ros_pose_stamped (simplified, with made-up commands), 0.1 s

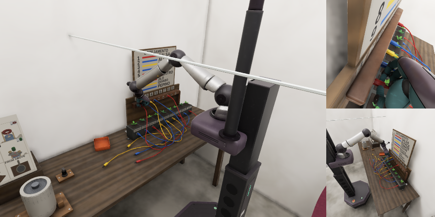R 707 31 204, 26 6 -96, 0 -100 -7, 1, tips 18 36 105, 19 59 108, 7 45 63, -10 42 56, -22 42 51. Base. Camera -361 864 834, 64 -64 -43, -70 -72 3
pose: {position: {x: 0.7072, y: 0.0307, z: 0.2043}, orientation: {x: -0.991, y: 0.004, z: -0.130, w: 0.033}}
gripper: {position: 0.0013}
thumb: {thumb_x: 0.0175, thumb_y: 0.0355, thumb_z: 0.1054}
index: {index_x: 0.0189, index_y: 0.0589, index_z: 0.1078}
middle: {middle_x: 0.0066, middle_y: 0.0449, middle_z: 0.0627}
ring: {ring_x: -0.0100, ring_y: 0.0425, ring_z: 0.0560}
little: {little_x: -0.0218, little_y: 0.0417, little_z: 0.0505}
base: {forward: 0.0000, left: 0.0000, turn_left: 0.000}

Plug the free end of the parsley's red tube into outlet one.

pose: {position: {x: 0.7079, y: 0.0321, z: 0.2053}, orientation: {x: -0.991, y: 0.002, z: -0.129, w: 0.033}}
gripper: {position: 0.0043}
thumb: {thumb_x: 0.0165, thumb_y: 0.0315, thumb_z: 0.1064}
index: {index_x: 0.0179, index_y: 0.0609, index_z: 0.1078}
middle: {middle_x: 0.0066, middle_y: 0.0449, middle_z: 0.0626}
ring: {ring_x: -0.0106, ring_y: 0.0420, ring_z: 0.0565}
little: {little_x: -0.0211, little_y: 0.0409, little_z: 0.0511}
